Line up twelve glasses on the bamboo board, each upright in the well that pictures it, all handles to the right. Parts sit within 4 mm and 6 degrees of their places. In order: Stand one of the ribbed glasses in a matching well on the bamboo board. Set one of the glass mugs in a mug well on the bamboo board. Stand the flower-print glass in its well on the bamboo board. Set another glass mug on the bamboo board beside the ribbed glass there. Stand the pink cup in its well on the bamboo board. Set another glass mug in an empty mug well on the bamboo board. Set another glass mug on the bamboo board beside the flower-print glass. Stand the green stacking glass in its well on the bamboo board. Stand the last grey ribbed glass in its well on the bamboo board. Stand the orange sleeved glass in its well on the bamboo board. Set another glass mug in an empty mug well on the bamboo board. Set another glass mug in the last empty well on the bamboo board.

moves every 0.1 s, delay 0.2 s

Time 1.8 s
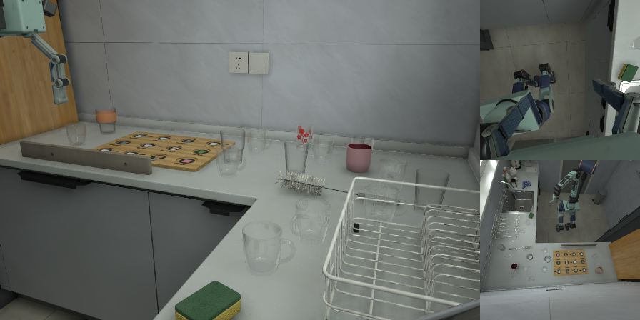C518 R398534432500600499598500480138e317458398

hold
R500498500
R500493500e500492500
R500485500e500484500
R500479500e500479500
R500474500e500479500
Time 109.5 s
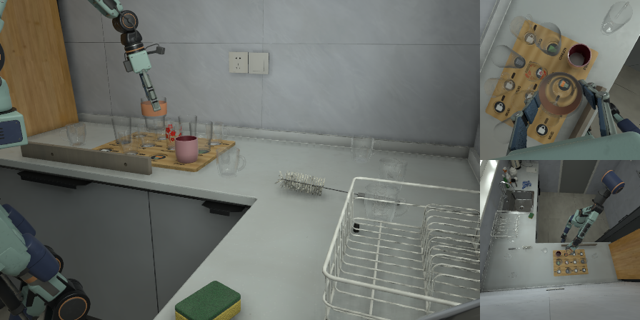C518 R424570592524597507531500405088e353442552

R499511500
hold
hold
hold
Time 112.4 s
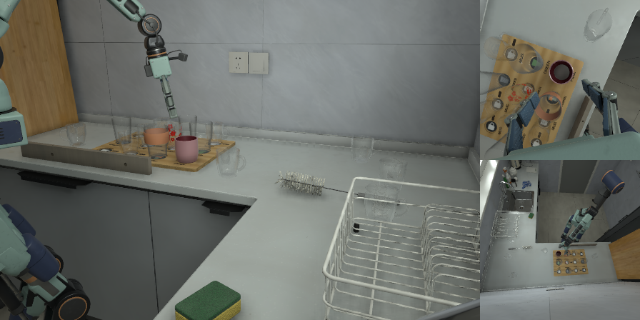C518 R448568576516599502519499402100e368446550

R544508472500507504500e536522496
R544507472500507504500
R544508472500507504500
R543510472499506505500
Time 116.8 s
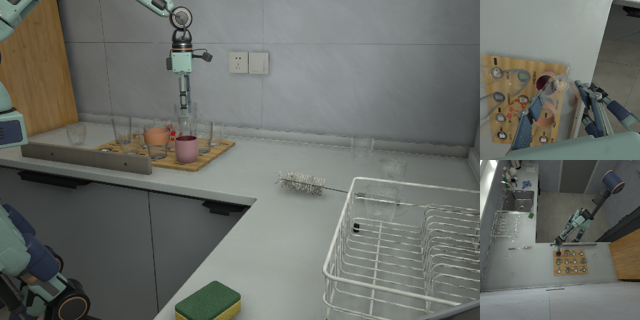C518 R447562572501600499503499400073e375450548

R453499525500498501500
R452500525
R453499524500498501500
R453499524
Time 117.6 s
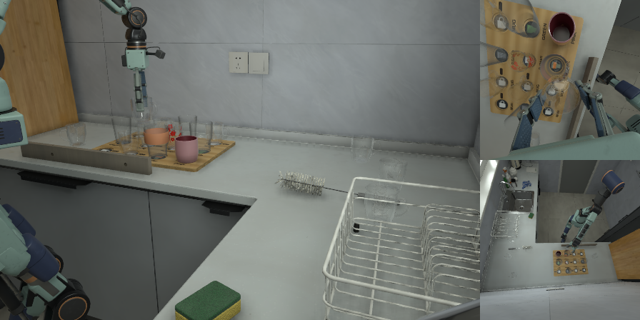C518 R408562592501600499508499400073e352440550

R454501524500498501500
R454506524
R454511524501498500500
R454516523500498500500
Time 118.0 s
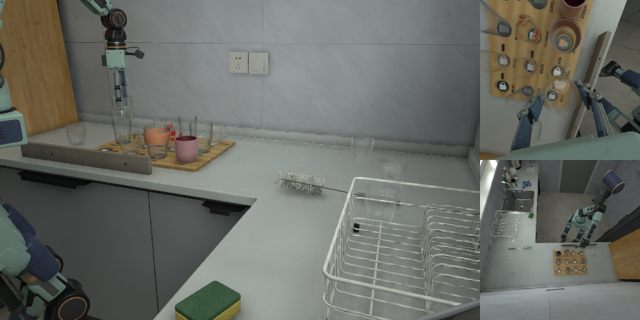C518 R388564603500600499511499401073e343439551

R457521522500498501500
R467528517
R478533511501499500500
R489530506
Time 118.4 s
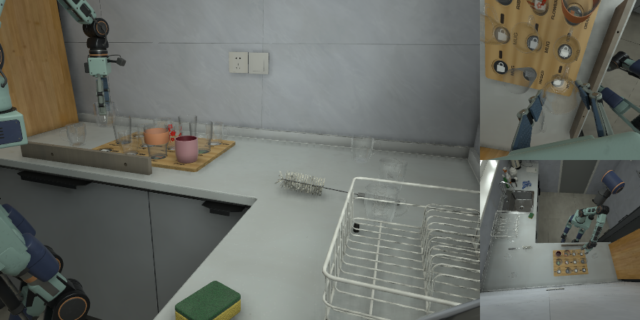C518 R371573612500600499513499401073e337443558

R497522502
R501511500
hold
hold
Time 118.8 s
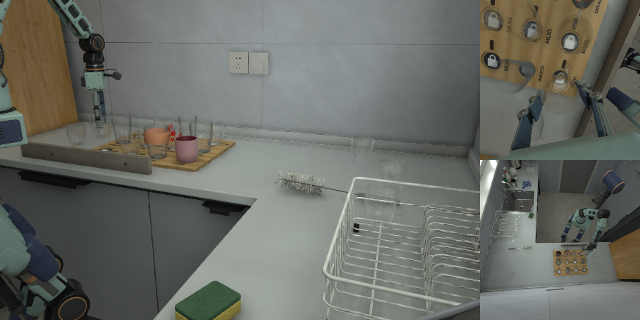C518 R368583614500600500514500401073e337447564

hold
hold
R500507500
R501516500
R501522500
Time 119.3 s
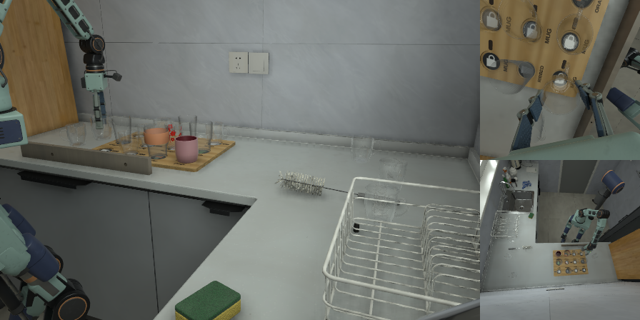C518 R368585614500600500514500401073e338448565

R501522500
R500518499
R500512500
R500507499
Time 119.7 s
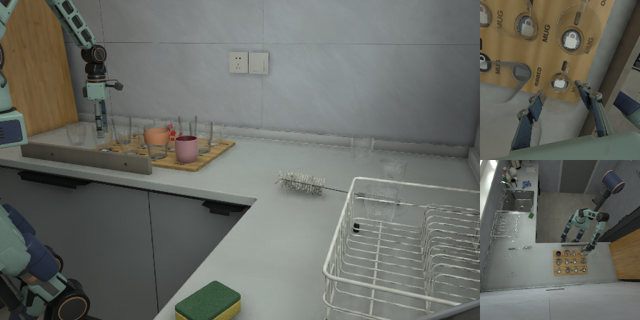C518 R368594614500600500514500401073e340453569

R500504500500500500518
hold
hold
hold
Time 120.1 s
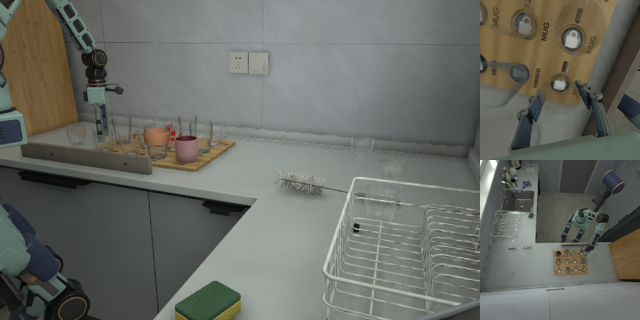C518 R368596614500600500514500401089e340454571

hold
hold
R500489500
R500476500
R498463501
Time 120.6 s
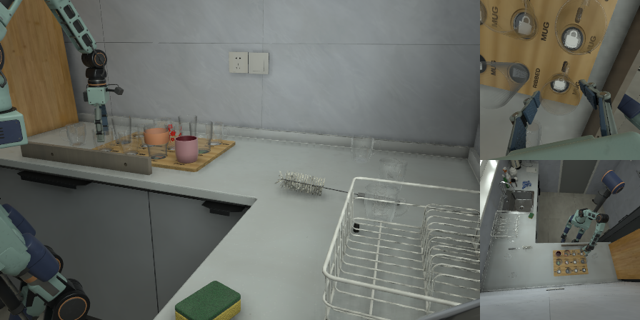C518 R368595614500600499514499401091e340453570

R494457504
R481463515499501500500
R468474525499503500509
R459487531499503500500
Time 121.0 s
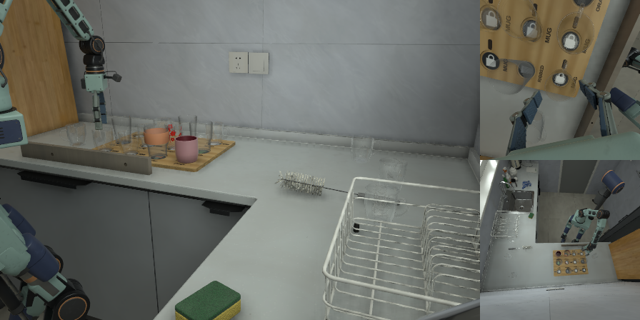C518 R367579615500600500514500401091e335445562

R457496532500503500500
R458504532500503500500
R459510531500503500500e477519517
R460514531501503501500e478522518
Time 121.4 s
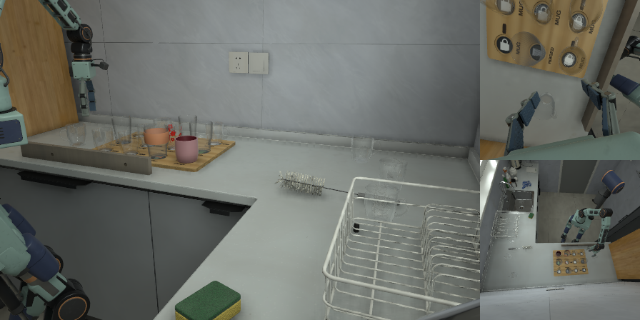C518 R347575630500600499508499400100e326449566

R464516527501502501500e482521517
R476516519501502500500e489517514
R486515511e494513510
R494509504
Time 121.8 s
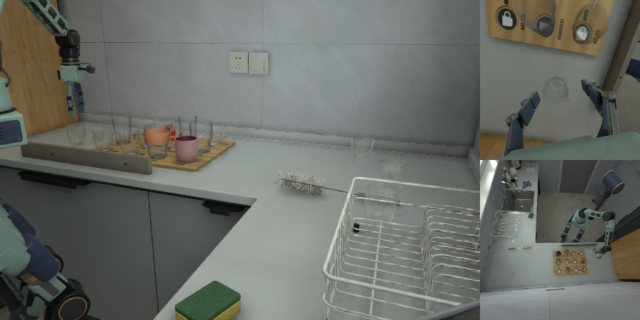C518 R334580641500600499505499400100e317458573

hold
hold
hold
R501509501
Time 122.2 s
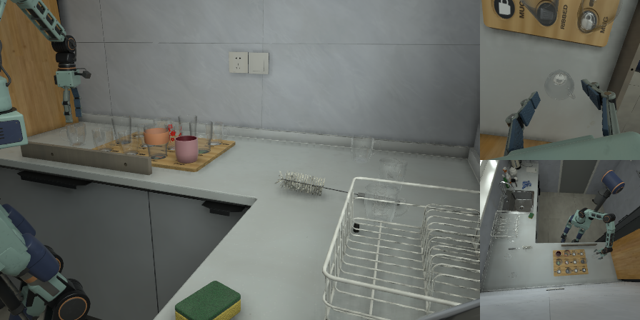C518 R331584642500600499504499400100e317460574

R502518500
R501526500
R500528500
R500523500
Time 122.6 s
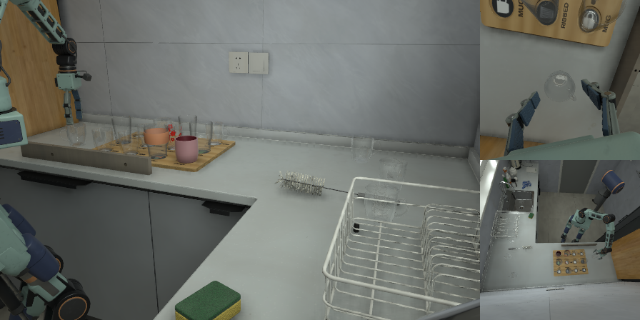C518 R332589642500600499504499400100e317463577

R500515500500500500460
R500507499500500500460
R500502500500500500460
R500500500500500500464
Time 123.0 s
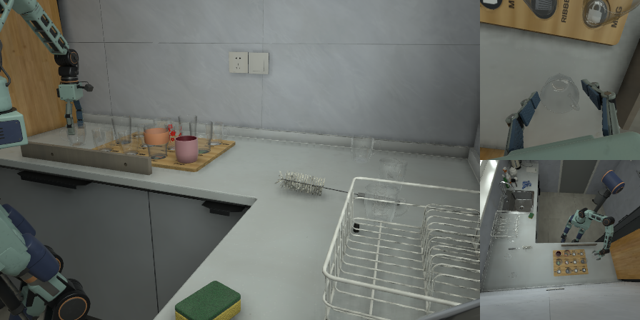C518 R332597642500600499504499400092e317467580

hold
hold
hold
hold
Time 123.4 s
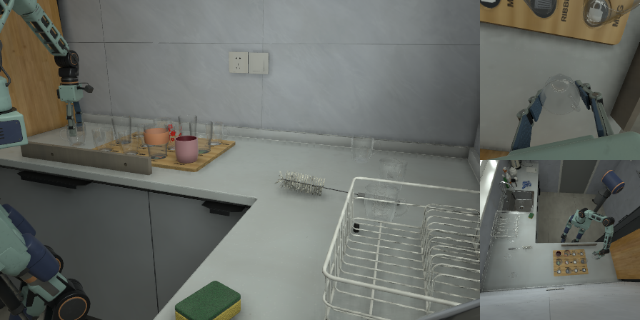C518 R332597642500600499504499400073e317467580

R500489500
R501477500500499500500
R508464504500492500500
R516457507500483500500
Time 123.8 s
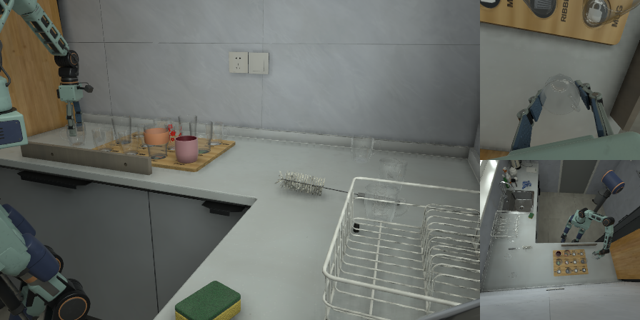C518 R332593643500600499505499400073e317465578

R522453510500477500500
R524455510500474500500
R526459512500472500500
R527466512500472500500
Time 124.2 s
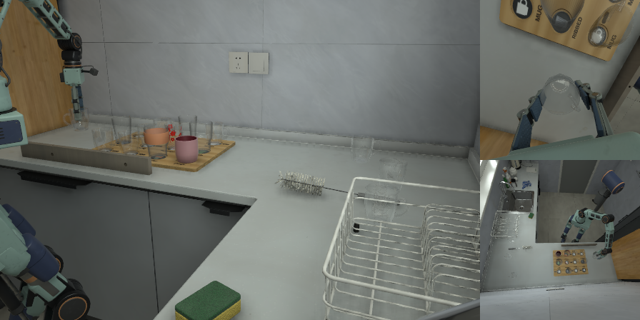C518 R340574646501600499536499407073e325457574

R527479512500471500500
R527490512500470500500
R528497512500470500500
R528498513501470500500
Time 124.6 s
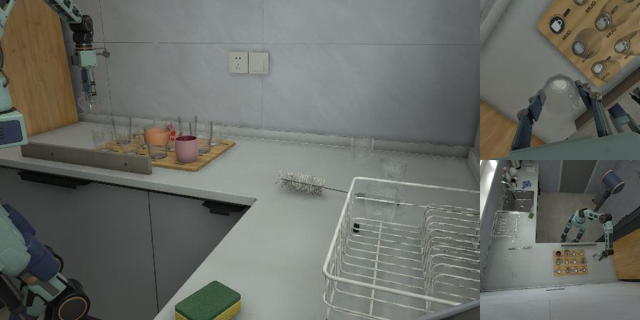C518 R350564650501600499568499427073e334457574

R527498513501470500500
R527499512501470500500
R527499512501470500500
R528499512500470500500
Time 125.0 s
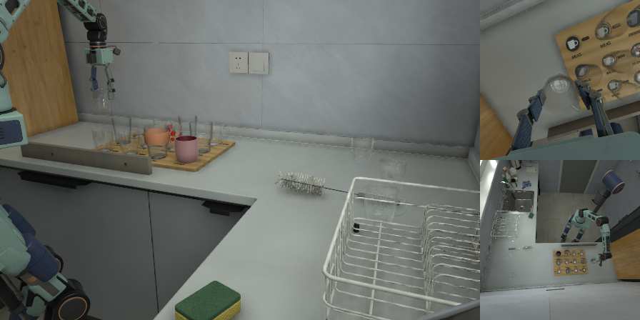C518 R362564656500600500593499464073e344462577

R528499512500470499500
R527499513501470499500
R527499512501470500500
R528502512501470500500
